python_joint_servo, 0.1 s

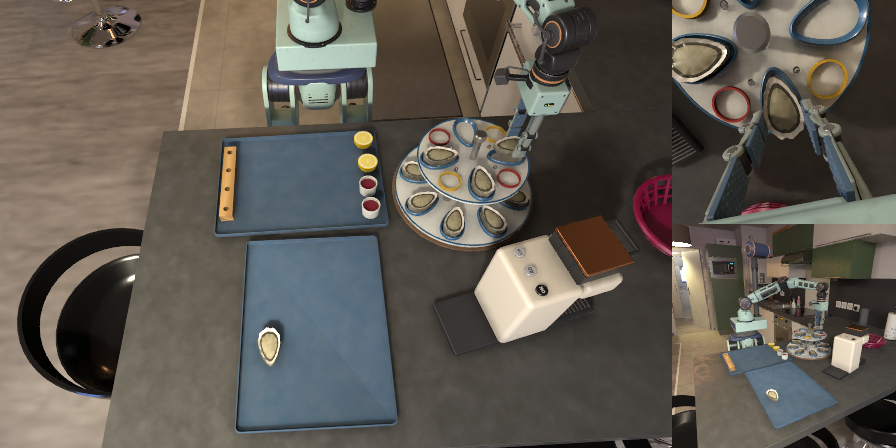R joints -75 62 -68 65 56 85 107, 464 441 182, -1 0 -100, -100 -1 1, 43. Torso joints 447. Base. Camera 1168 11 973, -54 2 -84, 5 100 -1
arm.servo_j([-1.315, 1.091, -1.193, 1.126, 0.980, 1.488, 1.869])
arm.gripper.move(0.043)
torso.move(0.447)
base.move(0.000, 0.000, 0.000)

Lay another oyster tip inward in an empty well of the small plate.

arm.servo_j([-1.313, 1.096, -1.188, 1.129, 0.982, 1.479, 1.866])
arm.gripper.move(0.040)
